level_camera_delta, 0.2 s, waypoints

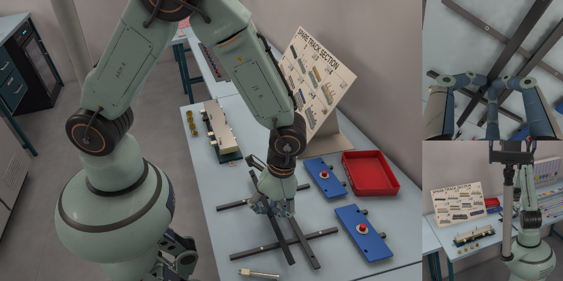R 75 642 473, -13 99 -1, 97 13 21, 5, tips 0 -20 134, 5 3 132, -5 3 132. Base. Camera 677, -8 63 77, 99 13 0

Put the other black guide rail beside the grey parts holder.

R504514496500499500497t500513491i485491486m514491487 B500500500
